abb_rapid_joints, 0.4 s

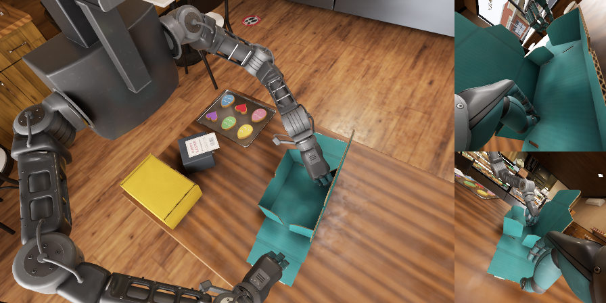R joints 82 36 -106 65 -30 51 93, 613 -134 62, 2 24 -97, 7 97 24, 39, tips 15 20 124, 21 73 125, 4 74 125, -12 74 122. L joints 25 42 -40 104 29 -51 -2, 592 201 28, 33 18 -93, -74 66 -14, 0, tips 16 -39 123, 21 -50 126, 3 -50 125, -12 -51 120. Torso joints 325. Base. Camera 698 -239 839, -45 36 -82, 77 63 -14
T_ROB_R: MoveAbsJ [82.2,36.3,-106.2,65.2,-30.3,50.8,92.6], vmax, fine, tool0;
T_ROB_R: g_MoveTo 39.0;
T_ROB_R: Set_thumb [15.4,19.9,123.9];
T_ROB_R: Set_index [20.9,73.5,125.1];
T_ROB_R: Set_middle [4.2,74.4,125.1];
T_ROB_R: Set_ring [-12.5,74.4,122.0];
T_ROB_L: MoveAbsJ [25.4,41.8,-39.5,104.5,28.9,-51.0,-2.4], vmax, fine, tool0;
T_ROB_L: g_MoveTo 0.0;
T_ROB_L: Set_thumb [15.7,-38.9,123.1];
T_ROB_L: Set_index [21.2,-50.5,125.6];
T_ROB_L: Set_middle [3.2,-49.7,125.4];
T_ROB_L: Set_ring [-11.9,-50.6,120.2];
Set_torso [325.5];
Set_base [0.0,0.0,0.0];

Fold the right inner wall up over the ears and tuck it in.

T_ROB_R: MoveAbsJ [79.5,34.7,-105.4,62.5,-29.7,50.9,90.1], vmax, fine, tool0;
T_ROB_R: g_MoveTo 39.4;
T_ROB_R: Set_thumb [15.5,19.6,123.9];
T_ROB_R: Set_index [20.9,73.7,125.1];
T_ROB_R: Set_middle [4.3,74.4,125.5];
T_ROB_R: Set_ring [-12.5,74.3,122.0];
T_ROB_L: MoveAbsJ [25.1,41.8,-39.6,104.2,29.0,-50.9,-2.4], vmax, fine, tool0;
T_ROB_L: Set_thumb [22.7,-72.7,105.2];
T_ROB_L: Set_index [18.3,-26.4,113.5];
T_ROB_L: Set_middle [5.2,-37.7,118.4];
T_ROB_L: Set_ring [-11.9,-48.5,119.1];
Set_base [0.0,0.1,0.0];
